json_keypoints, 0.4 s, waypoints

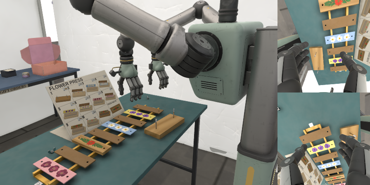R 494 -169 193, -1 0 -100, -99 16 1, 89, tips 0 -57 145, 23 50 146, 0 50 146, -23 50 146. L 416 160 237, -2 0 -100, 99 -15 -2, 87, tips 0 56 146, 23 -49 147, 0 -49 147, -23 -49 147. Base. Camera -224 821 554, 62 -71 -32, -76 -65 -3
{"right": {"points": [495.0, -169.7, 313.1, 547.7, -178.2, 192.5, 439.9, -160.5, 193.7], "thumb": [0.0, -56.8, 145.3], "index": [23.0, 50.2, 146.5], "middle": [0.0, 50.2, 146.5], "ring": [-23.0, 50.2, 146.5]}, "left": {"points": [417.8, 159.5, 356.6, 468.8, 152.0, 235.7, 362.8, 168.1, 237.6], "thumb": [0.0, 55.6, 145.6], "index": [23.0, -49.3, 146.8], "middle": [0.0, -49.3, 146.8], "ring": [-23.0, -49.3, 146.8]}, "base": [0.0, 0.0, 0.000]}

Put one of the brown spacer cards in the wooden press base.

{"right": {"points": [511.2, -165.7, 291.0, 558.7, -147.7, 170.3, 460.8, -184.2, 171.6], "thumb": [0.0, -52.4, 144.9], "index": [23.0, 50.7, 146.4], "middle": [0.0, 50.7, 146.4], "ring": [-23.0, 50.7, 146.4]}, "left": {"points": [431.8, 156.6, 323.5, 477.6, 174.9, 203.0, 383.3, 138.4, 204.0], "thumb": [0.0, 52.1, 145.0], "index": [23.0, -50.5, 146.8], "middle": [0.0, -50.5, 146.8], "ring": [-23.0, -50.5, 146.8]}, "base": [0.1, -0.1, 0.000]}
